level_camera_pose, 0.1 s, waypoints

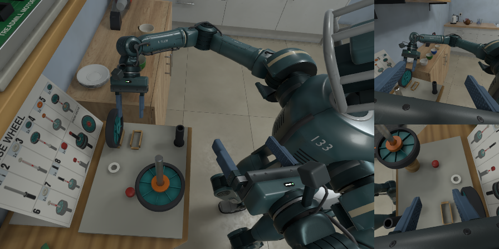R -142 604 478, 1 80 -61, -100 0 -1, 57. L 135 359 222, -30 22 93, 94 24 25, 110. Base. Camera 1625, 6 80 59, 100 -7 0
R464651370501580439400500499057 L534590305470522593594524525110 B500500500

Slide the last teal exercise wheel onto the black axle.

R453652386498585447400500503058
